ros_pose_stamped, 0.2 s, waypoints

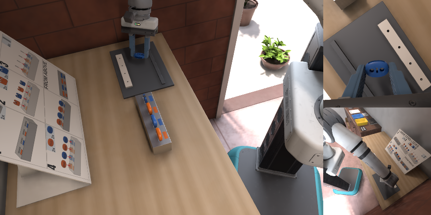R -120 -603 83, 30 -2 -95, 4 -100 4, 37. Base. Camera 542 -318 664, -60 -20 -78, -26 97 -5
pose: {position: {x: -0.1198, y: -0.6028, z: 0.0831}, orientation: {x: 0.988, y: 0.025, z: 0.152, w: 0.016}}
gripper: {position: 0.0370}
base: {forward: 0.0000, left: 0.0000, turn_left: 0.000}

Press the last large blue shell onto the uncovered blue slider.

pose: {position: {x: -0.1021, y: -0.5958, z: 0.0924}, orientation: {x: 0.967, y: -0.140, z: 0.212, w: 0.013}}
gripper: {position: 0.0272}
base: {forward: 0.0006, left: 0.0000, turn_left: 0.000}
